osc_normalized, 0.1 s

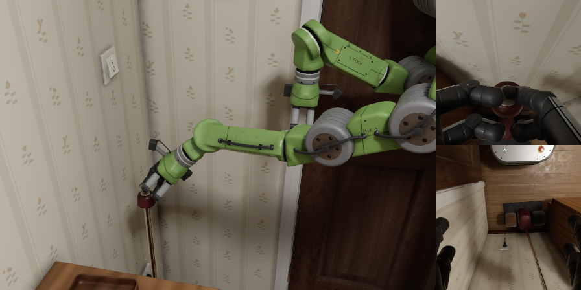R 374 -107 1049, 0 0 -100, 0 100 0, 126, tips 18 -74 147, 18 74 147, -18 74 147, -18 -74 147. L 766 40 912, 71 4 -71, 6 -100 0, 0, tips 0 0 147, 18 -11 108, -18 -11 108, -18 11 108. Camera 381 911 1611, 18 -84 -52, -98 -21 0

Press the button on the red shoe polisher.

[-0.002, -0.001, 0.001, 0.000, 0.000, 0.000, -1.00, 0.000, 0.000, 0.000, 0.000, 0.000, 0.000, 0.000, 0.000, 0.000, 0.000, 0.000, 0.000, -0.002, -0.001, -0.014, 0.000, 0.000, 0.000, 1.00, 0.000, 0.000, 0.000, 0.000, 0.000, 0.000, 0.000, 0.000, 0.000, 0.000, 0.000, 0.000]
